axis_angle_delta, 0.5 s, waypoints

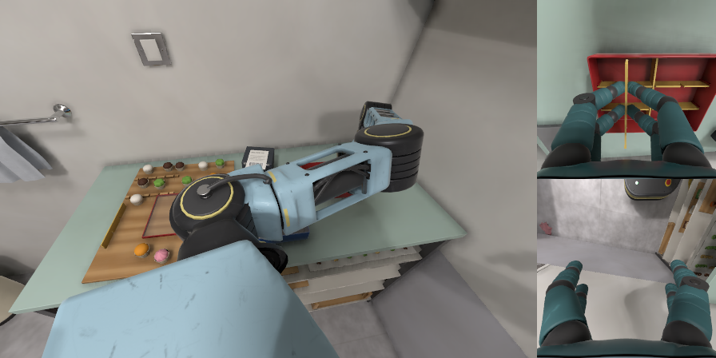R 484 -205 243, 0 0 -100, 0 100 0, 112, tips 19 -66 131, 19 66 131, -19 66 131, -19 -66 131. L 548 468 79, -2 0 -100, -96 27 2, 0, tips 19 7 130, 19 -7 131, -19 -8 130, -19 6 130. Base. Head 70 44. Camera 84 77 559, 25 67 -70, 94 -35 0

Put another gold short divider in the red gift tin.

right position: 0.0 0.0 0.0
left position: 0.3 0.0 -0.4; rotation: -0.24 -0.96 0.16 0.9; thumb: 0.0 -1.0 -0.4; index: 0.0 1.7 -0.9; middle: 0.0 1.5 -0.7; ring: 0.0 -1.4 -0.8
base: 0.0 0.0 0.0
head: -0.1 0.0
